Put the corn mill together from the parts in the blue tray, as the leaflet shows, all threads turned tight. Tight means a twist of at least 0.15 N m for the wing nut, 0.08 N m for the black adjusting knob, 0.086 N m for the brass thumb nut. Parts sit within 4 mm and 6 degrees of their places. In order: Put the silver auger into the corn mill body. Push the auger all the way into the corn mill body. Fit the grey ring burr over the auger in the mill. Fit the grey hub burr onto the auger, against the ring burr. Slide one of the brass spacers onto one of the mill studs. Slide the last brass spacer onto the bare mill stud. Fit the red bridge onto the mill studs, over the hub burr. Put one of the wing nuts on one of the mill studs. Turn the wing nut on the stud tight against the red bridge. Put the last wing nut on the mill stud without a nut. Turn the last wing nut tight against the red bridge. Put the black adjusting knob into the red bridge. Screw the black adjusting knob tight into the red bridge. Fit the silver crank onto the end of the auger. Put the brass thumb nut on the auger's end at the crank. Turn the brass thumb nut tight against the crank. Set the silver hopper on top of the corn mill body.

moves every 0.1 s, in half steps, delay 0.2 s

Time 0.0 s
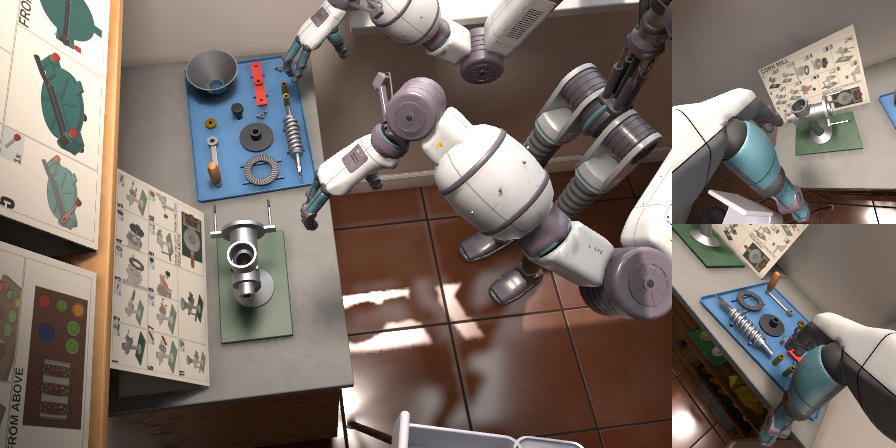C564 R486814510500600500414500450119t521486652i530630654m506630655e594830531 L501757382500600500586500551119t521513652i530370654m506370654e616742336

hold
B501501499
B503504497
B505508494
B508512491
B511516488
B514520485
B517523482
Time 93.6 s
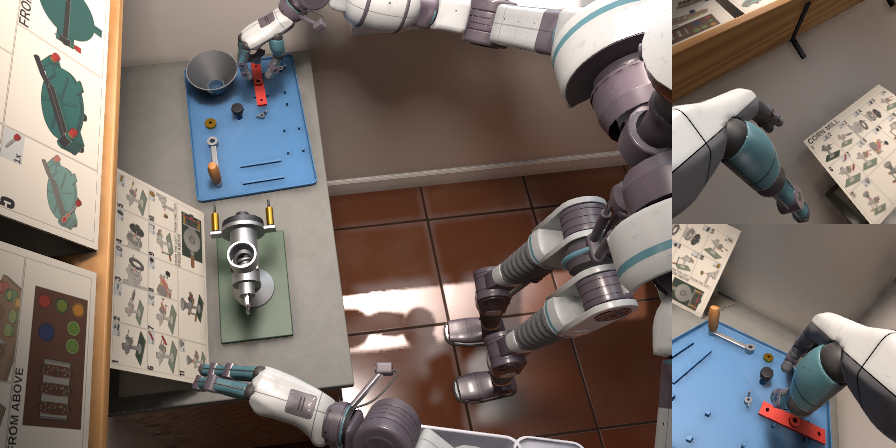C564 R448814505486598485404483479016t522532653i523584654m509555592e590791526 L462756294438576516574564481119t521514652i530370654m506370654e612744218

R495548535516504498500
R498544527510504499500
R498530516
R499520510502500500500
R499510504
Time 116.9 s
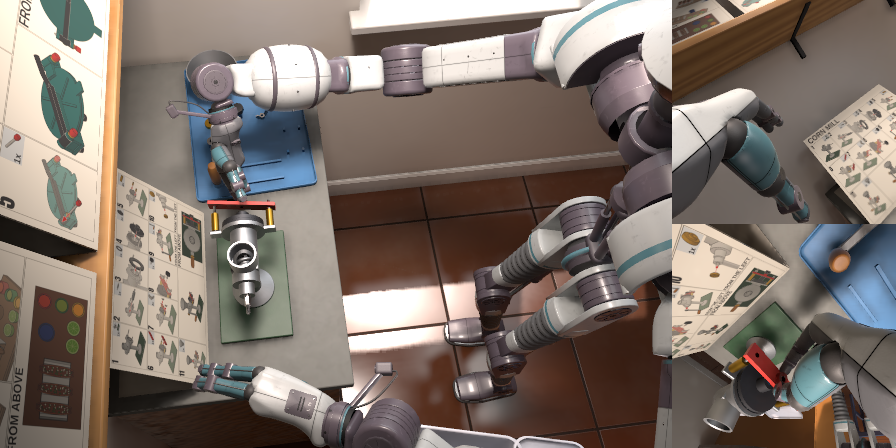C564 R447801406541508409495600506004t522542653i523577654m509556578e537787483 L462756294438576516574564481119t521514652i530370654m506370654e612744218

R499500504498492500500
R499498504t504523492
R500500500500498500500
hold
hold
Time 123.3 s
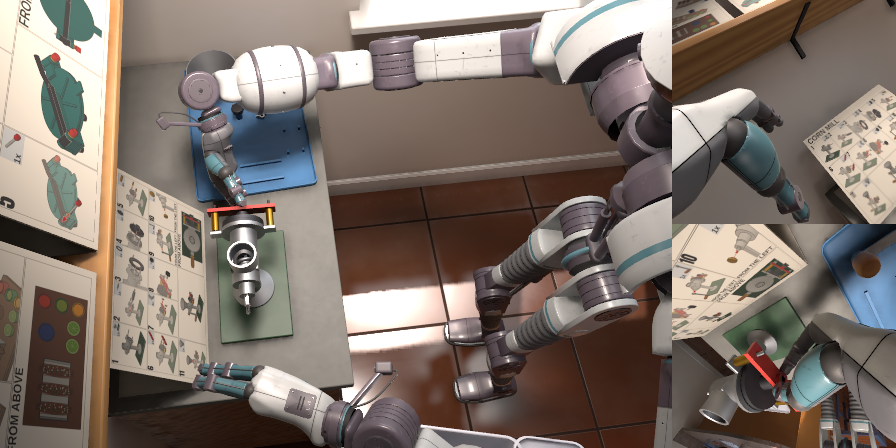C564 R447801402552506415493600503004t522541653i524577654m509556578e531780482 L462756294438576516574564481119t521514652i530370654m506370654e612744218

hold
Rt503522492i504477491
Rt501511497i502489497
Rt500499500i500500501
Ri500501500
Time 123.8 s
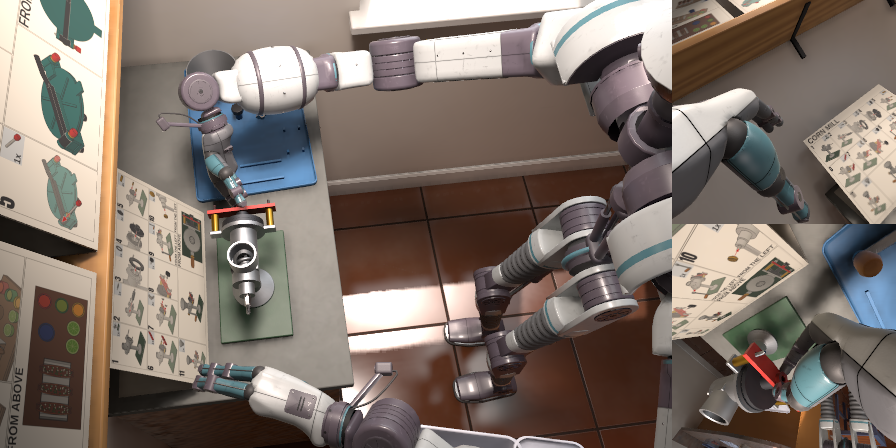C564 R447801402552506415493600502005t522541653i524578654m509556578e531780482 L462756294438576516574564481119t521514652i530370654m506370654e612744218

Rt500499500
Rt500499500i500500499
Rt500499500
Rt500494500i499504500m500500502
Rt500492500i499506500m500499507
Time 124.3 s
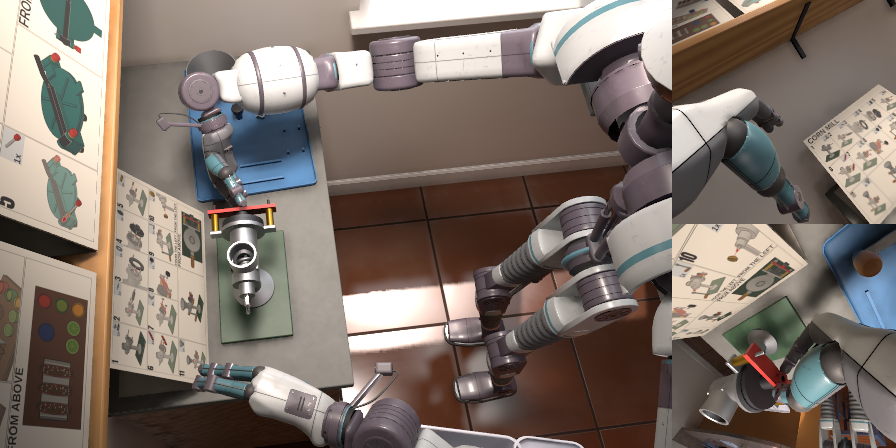C564 R447801402552506415493600503008t522539653i523580655m509556578e531780482 L462756294438576516574564481119t521514652i530370654m506370654e612744218

Ri499506500m500498509
Ri500502500m500498509
R501500504i500499500m499500506
R500500512m500500504
R498500525500498502500m500500503
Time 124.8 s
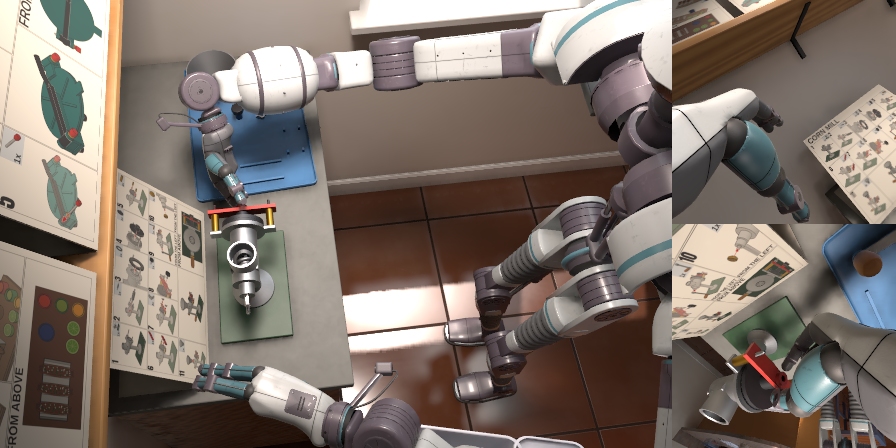C564 R447801402552505415494600502018t521532653i522586655m509554589e531780482 L462756294438576516574564481119t521514652i530370654m506370654e612744218

R497500537501498506500m500500502
R497502549501496510500
R497506561504494516500
R498506569505494523500
R502508570506492529500
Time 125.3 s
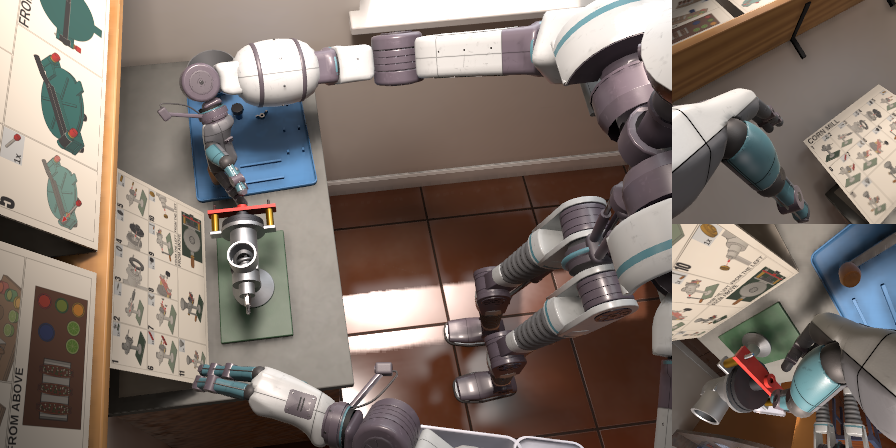C564 R446802413554510416486599504018t521531653i523585655m509554592e533779487 L462756294438576516574564481119t521514652i530370654m506370654e612744218

R506510572507490531500
R506510570507492535500
R508510568509494537500
R510510565509496537500
R510508565511498535500
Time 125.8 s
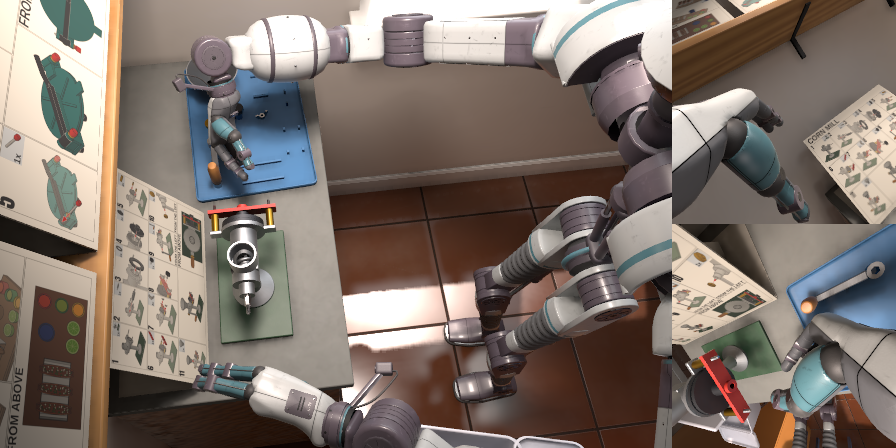C564 R447805430553529421460592507018t521531653i523585655m509554592e542778501 L462756294438576516574565481119t521514652i530370654m506370654e612744218

R509510563511500535500
R509510561513502534500
R509510561515506532500
R509508561516508530500e562486562
R511510561520512525500
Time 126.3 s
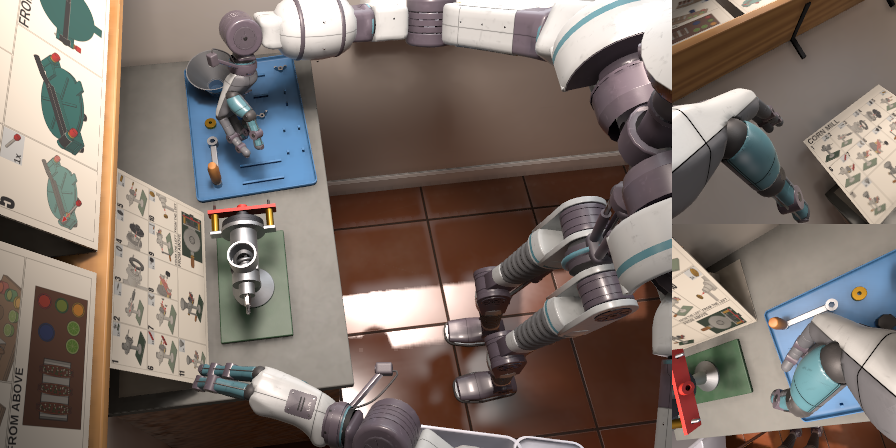C564 R449809449538556426432571518018t521531653i523585655m509554592e556778517 L462756294438576516574565481119t521514652i530370654m506370654e612744218

R511510561524516523500
R511510559525518521500
R510510555527518518500
R510510553528520514500
R509510549530520510500
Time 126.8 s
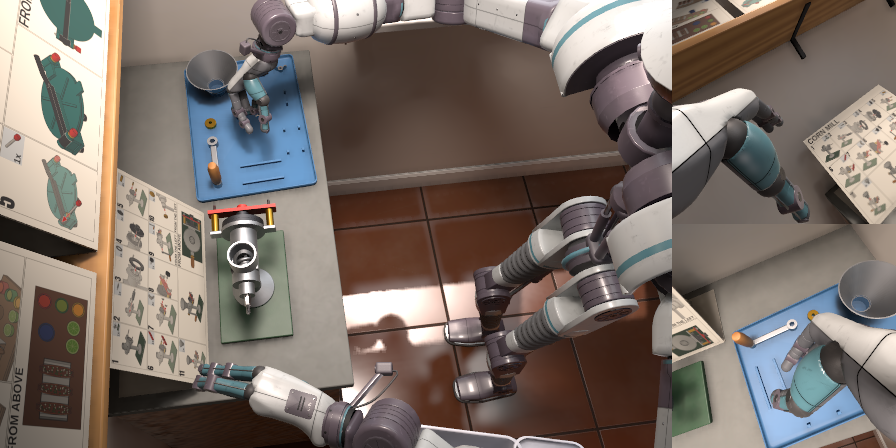C564 R450812463518574435423551538018t521531653i523585655m509554592e571773530 L462756294438576516574565481119t521514652i530370654m506370654e612744218

R509508545529520508500
R508510539531518506500
R505510538533520501500
R505510534534520499500
R502512530534520497500
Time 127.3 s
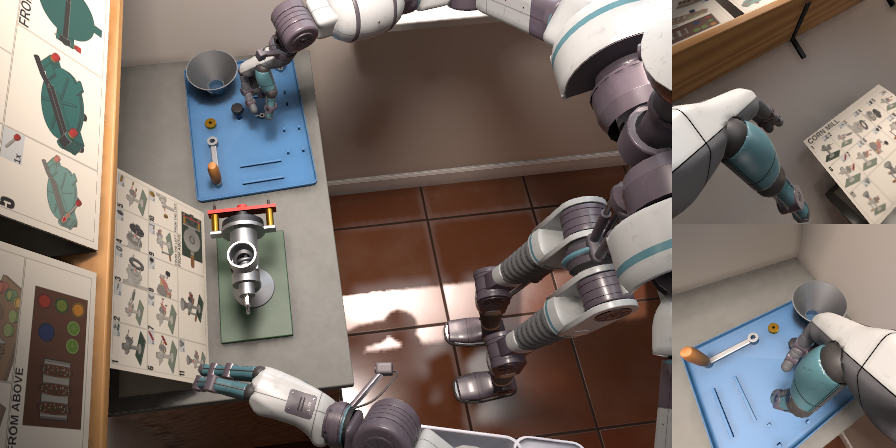C564 R452816478500591459430530565018t521531653i523585655m509554592e575769535 L462756294438576516574564481119t521514652i530370654m506370654e612744218

R502516526534518497500
R501518524534518495500
R504522526531516493500
R502526526529514494500
R502528526523510495500
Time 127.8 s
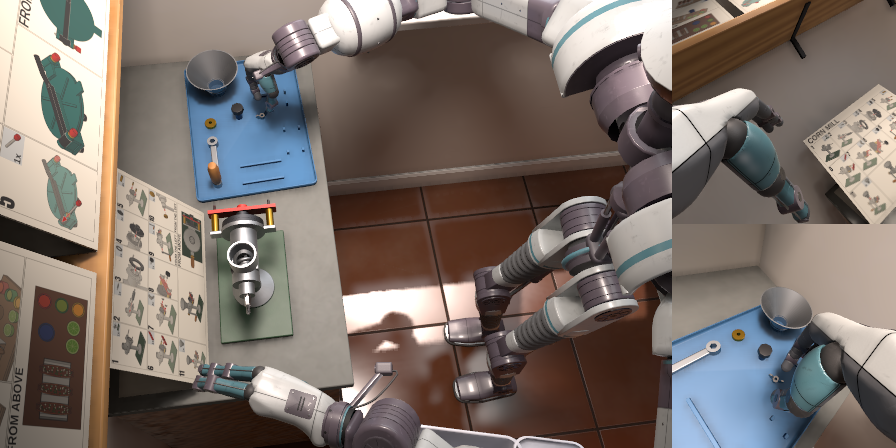C564 R453820486497599484442511581018t521531653i523585655m509554592e569771531 L462756294438576516574564481119t521514652i530370654m506370654e612744218

R501526524518506495500
R501520520510504499500
R502516516
R503510510
R501504504
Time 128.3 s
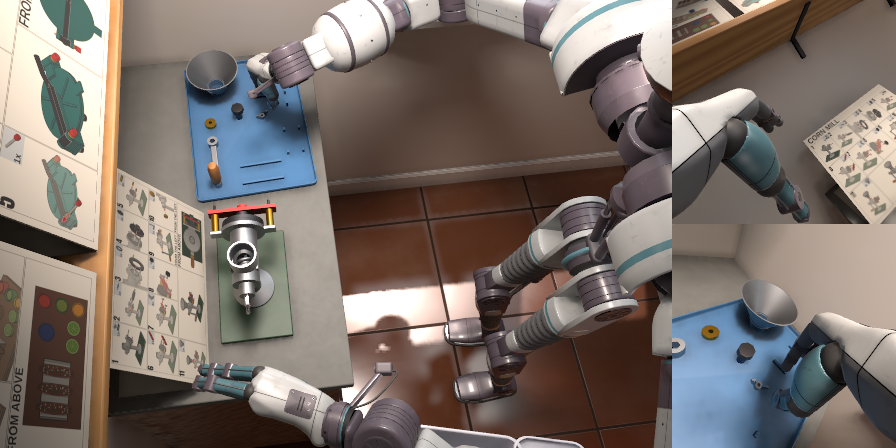C564 R453826492500600500448500585018t521531653i523585655m509554592e568773529 L462756294438576516574564481119t521514652i530370654m506370654e612744218

hold
hold
hold
R498504498t500503500i500497500
R497510496t500504500i501496500
R495520493t500504500i501496500e493504493
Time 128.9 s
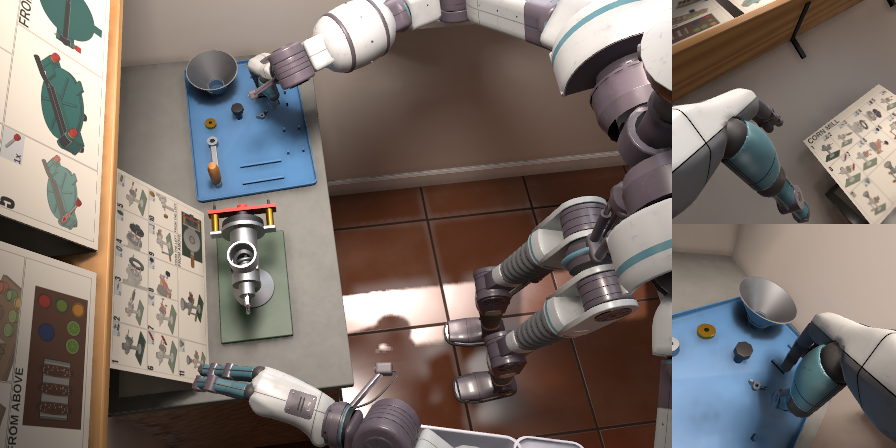C564 R453827493500600500448500585017t521531653i523585655m509554592e568773529 L462756294438576516574564481119t521514652i530370654m506370654e612744218

R493526493t500503500i501496500
R493530495t500503500i500496500
R495532497t500503500i500496500
R498528498t500503500i500496500
R500524498t499503500i500496500
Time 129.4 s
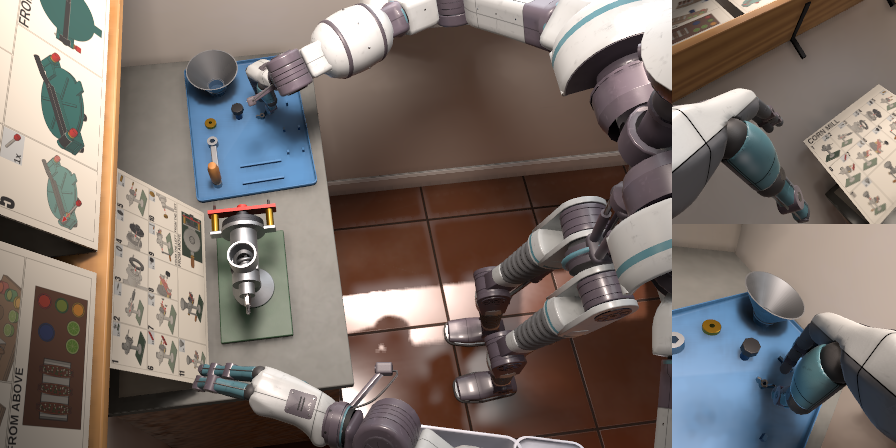C564 R452833492500600500448500585009t522537653i524579655m509554592e567775526 L462756294438576516574564481119t521514652i530370654m506370654e612744218

R502518500t499503500i500496500
R502512500t500504500i501496500
Rt500504500i500496500
Rt500504500i500496500
Rt500504500i501496500
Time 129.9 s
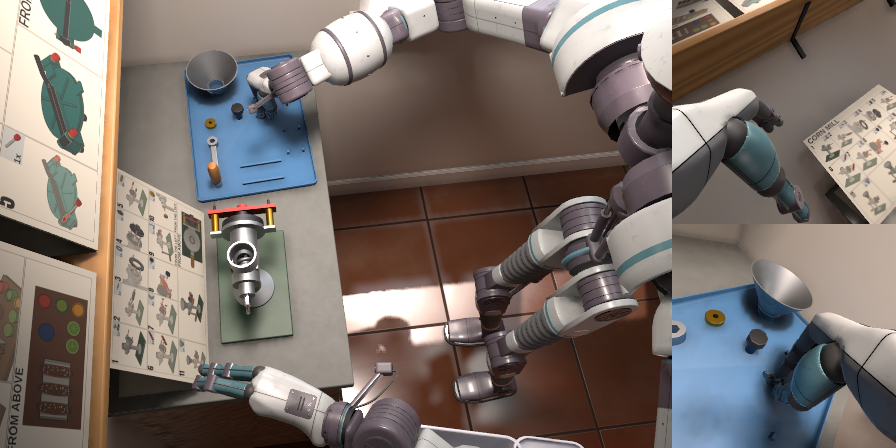C564 R452838492500600500448500585001t521542653i524572655m509554592e567777525 L462756294438576516574564481119t521514652i530370654m506370654e612744218

Rt500504500i501495500
Rt500504500i501495500
Rt500499500i500498500
Rt501509497i501491496m500500499
Rt502519493i503482492m500500496
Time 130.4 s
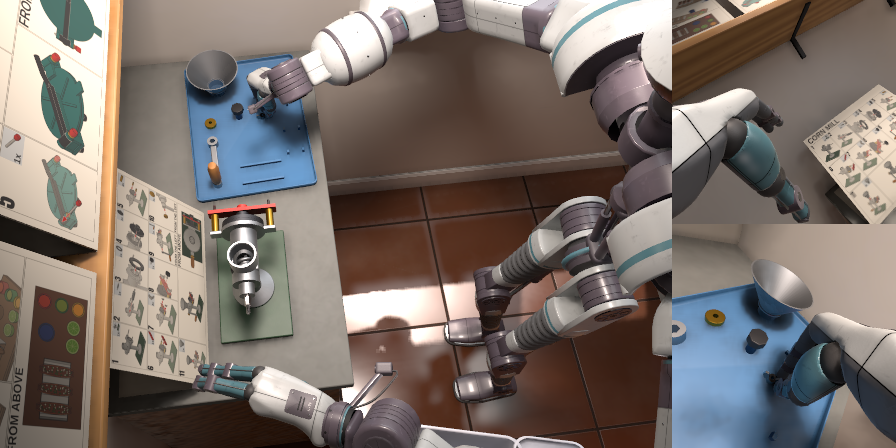C564 R452838492500600500448500585000t521546653i525567656m509554592e567777526 L462756294438576516574564481119t521514652i530370654m506370654e612744218

Rt503527489i505476488
Rt503525490m500500496
Rm500500496
Rt504524490m500500496
Rm500500496
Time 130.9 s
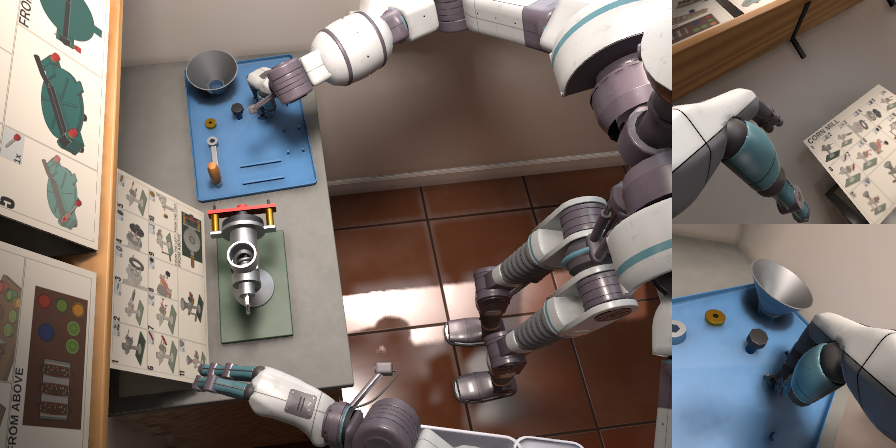C564 R452838492500600500448500585000t520548652i525565654m509554588e567777525 L462756294438576516574564481119t521514652i530370654m506370654e612744218

hold
Rt505524490m500500496
hold
R500494500
R500488500m500501498
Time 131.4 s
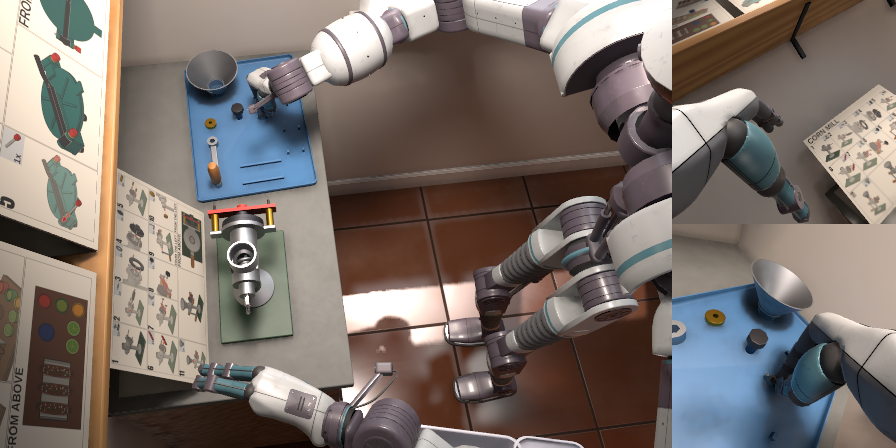C564 R452838492500600500448500585000t521549652i525565654m509554581e567777525 L462756294438576516574564481119t521514652i530370654m506370654e612744218

R498480502494500501500
R500476502488498500500
R500470502480496501500
R500468500474494504500
R497466494468494505500e524476529
